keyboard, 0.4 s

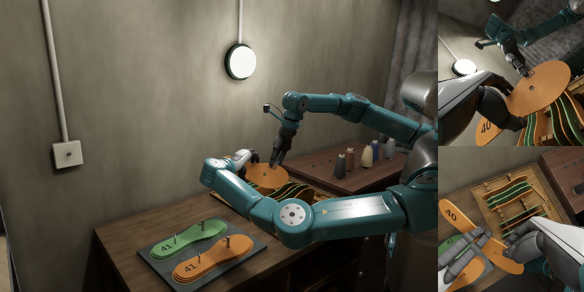R 186 378 989, -46 72 -52, 31 68 66, 0, tips 15 40 124, 23 54 125, 6 53 125. L 111 404 992, 38 70 61, -40 72 -57, 64, tips 15 -7 124, 24 -89 125, 6 -84 125. Base. Camera 614, 0 30 95, 100 0 0

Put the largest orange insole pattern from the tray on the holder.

R> a1 r2 w1 thumb -1 -12 4 index 1 6 3 middle 0 3 2 L> r2 x18 thumb 1 -11 -1 index -1 6 0 middle 0 6 0
